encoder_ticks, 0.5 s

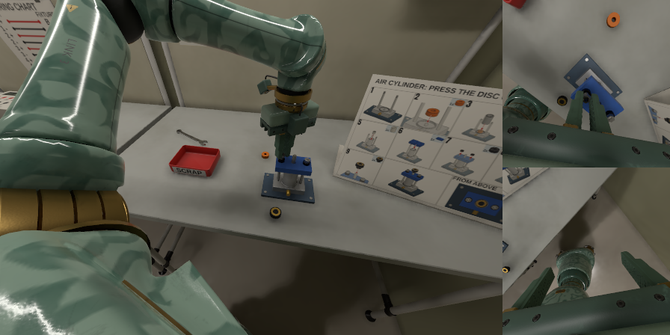R joints 145 45 -102 100 -104 129 -171, 464 -227 263, 0 0 -100, 0 -100 0, 110. L joints 148 41 -127 111 146 -91 146, 478 215 135, 0 0 -100, 90 -44 0, 12. Torso joints 220. Base. Head 42 44. Camera 181 55 397, 54 48 -69, 67 -75 0
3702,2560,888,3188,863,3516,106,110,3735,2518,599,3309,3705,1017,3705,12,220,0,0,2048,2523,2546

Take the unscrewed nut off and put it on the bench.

3700,2560,888,3188,863,3514,108,110,3698,2565,690,3308,3726,913,3578,0,221,0,0,2048,2523,2546
